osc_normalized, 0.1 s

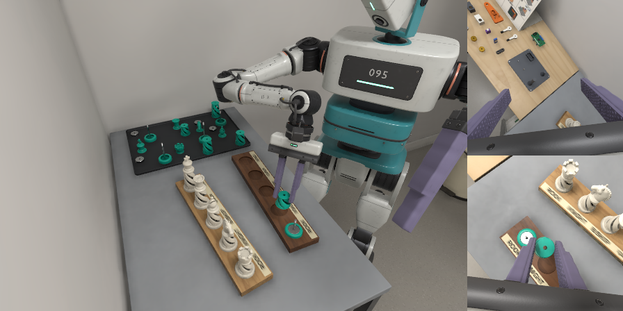R 480 -106 935, 37 5 -93, 13 -99 0, 34. L 701 187 1220, 55 -14 -82, 38 -83 40, 128. Camera 1008 80 1506, -65 -44 -62, -55 84 -1

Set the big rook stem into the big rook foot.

[0.017, 0.079, -0.038, 0.000, -0.001, 0.020, 1.00, 0.000, 0.000, 0.000, 0.000, 0.000, 0.000, -1.00]
